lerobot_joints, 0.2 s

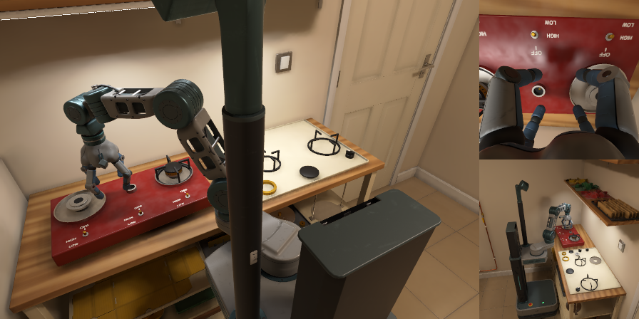R joints -24 -25 19 85 1 75 -1, 483 374 141, 1 1 -100, 65 76 1, 89, tips 0 -54 157, 54 0 157, 0 54 157, -54 0 157. Torso joints 553. Base. Camera -341 304 711, 74 -35 -57, -45 -89 -3
{"j1.pos": -24.0, "j2.pos": -24.7, "j3.pos": 19.4, "j4.pos": 85.3, "j5.pos": 0.5, "j6.pos": 74.8, "j7.pos": -1.3, "grip.pos": 55, "thumb_x.pos": 0.0, "thumb_y.pos": -53.9, "thumb_z.pos": 157.2, "index_x.pos": 53.9, "index_y.pos": 0.0, "index_z.pos": 157.4, "middle_x.pos": 0.0, "middle_y.pos": 53.8, "middle_z.pos": 157.5, "ring_x.pos": -53.9, "ring_y.pos": 0.0, "ring_z.pos": 157.3, "t1.pos": 553.0, "forward.pos": 0.0, "left.pos": 0.0, "turn_left.pos": 0.0}

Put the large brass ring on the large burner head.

{"j1.pos": -18.6, "j2.pos": -27.2, "j3.pos": 8.6, "j4.pos": 98.5, "j5.pos": -0.1, "j6.pos": 72.9, "j7.pos": -2.9, "grip.pos": 55, "thumb_x.pos": 0.0, "thumb_y.pos": -53.9, "thumb_z.pos": 157.3, "index_x.pos": 53.4, "index_y.pos": 0.0, "index_z.pos": 157.4, "middle_x.pos": 0.0, "middle_y.pos": 53.4, "middle_z.pos": 157.5, "ring_x.pos": -54.3, "ring_y.pos": 0.0, "ring_z.pos": 157.6, "t1.pos": 553.0, "forward.pos": 0.0, "left.pos": 0.0, "turn_left.pos": 0.0}
